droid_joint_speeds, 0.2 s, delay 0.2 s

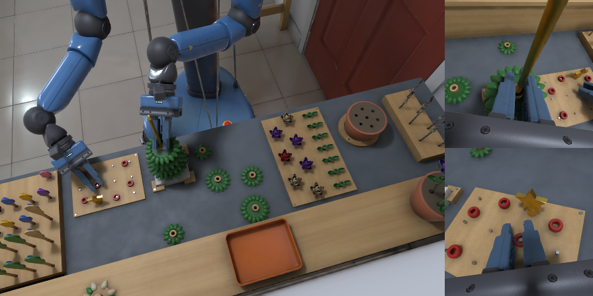R joints 12 11 78 50 -67 107, 609 -170 24, 51 61 -60, 76 -64 0, 16. L joints -36 -1 117 -31 -72 -144, 526 29 158, 80 3 -60, 4 -100 0, 16. Torso joints 641. Base. Camera 867 241 883, -43 -7 -90, -12 99 -2

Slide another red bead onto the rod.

[0.00, 0.00, 0.00, 0.00, 0.00, 0.00, 1.00, 0.00, 0.00, 0.00, 0.00, 0.00, 0.00, 0.72, 0.000, 0.000, 0.000, 0.00]
